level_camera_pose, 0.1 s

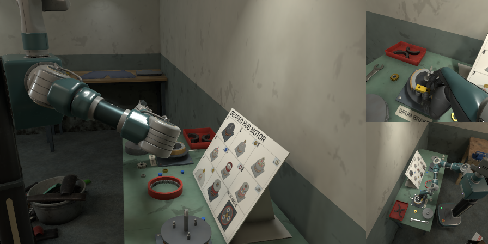R -76 516 1221, -8 90 43, 98 0 19, 3, tips 18 33 106, 19 59 108, 6 44 66, -10 42 58, -21 41 53. Base. Camera 585, 0 32 95, 100 -1 0
R481629555492590543598500519003t500500500i500500500m500500500r500500500l500500500 B500500500

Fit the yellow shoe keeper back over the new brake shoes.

R481629555492590543598500519000t500502499i500497498r500499501l500500501
